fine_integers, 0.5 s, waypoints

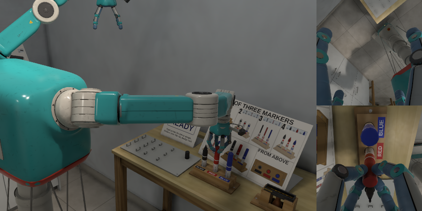R 510 -492 145, -1 0 -100, -62 78 0, 14, tips 0 -12 123, 14 0 122, 0 15 122, -13 0 122. L 476 51 578, 0 0 -100, 0 -100 0, 126, tips 0 73 123, 73 0 123, 0 -73 123, -73 0 123. Base. Camera -488 -851 751, 77 51 -38, 56 -83 3
50985,-49171,14496,10315,-29572,-30,1386,0,-1237,12250,1392,0,12173,0,1489,12212,-1337,0,12206,47579,5088,57829,31407,-2,-15,12610,0,7272,12312,7280,0,12308,0,-7279,12309,-7280,0,12308,0,0,0

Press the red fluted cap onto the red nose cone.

50966,-49182,14056,10320,-29562,-38,18,0,-991,12101,1045,0,11975,0,1142,12014,-989,0,12008,47581,5060,57830,31404,-3,0,12610,0,7273,12311,7280,0,12308,0,-7279,12309,-7280,0,12308,-23,-1,0
